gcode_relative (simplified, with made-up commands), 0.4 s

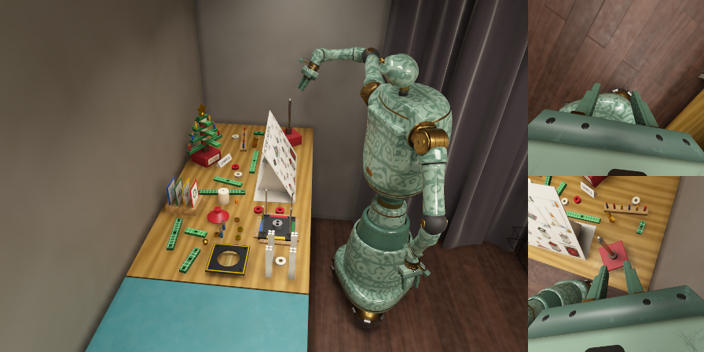R 277 -693 1116, 53 8 -85, 15 -99 0, 28. L 27 337 498, -5 19 -98, 100 2 -4, 54. Base. Camera 982 1352 1954, -19 -80 -56, -97 23 0

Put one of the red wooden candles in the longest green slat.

M100 (base) 5.0 -11.6 2.3
